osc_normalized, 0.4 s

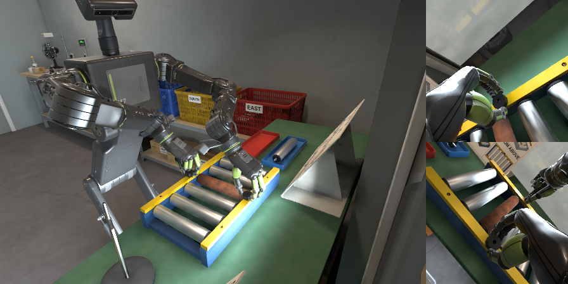R 364 -4 92, -1 1 -100, 94 34 0, 23, tips 15 27 124, 23 67 125, 6 64 125, -10 42 57, -22 42 52. L 605 -1 94, 1 0 -100, -100 0 -1, 25, tips 15 -27 124, 23 -67 126, 5 -67 126, -10 -42 56, -22 -42 51. Base. Camera 916 -529 562, -57 70 -43, 79 61 -6

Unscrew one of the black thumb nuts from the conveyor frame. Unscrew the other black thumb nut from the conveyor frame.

[-0.003, -0.002, 0.000, 0.001, -0.003, 0.006, 0.02, -0.001, -0.085, 0.001, 0.001, 0.093, 0.002, 0.000, 0.107, 0.003, 0.003, -0.001, 0.026, -0.004, 0.005, 0.016, -0.002, 0.000, 0.001, 0.000, 0.000, 0.000, 0.02, 0.003, 0.090, 0.002, 0.003, -0.078, 0.002, 0.000, -0.085, 0.003, 0.001, 0.006, 0.026, 0.000, 0.000, 0.000, 0.000, 0.000, 0.000]
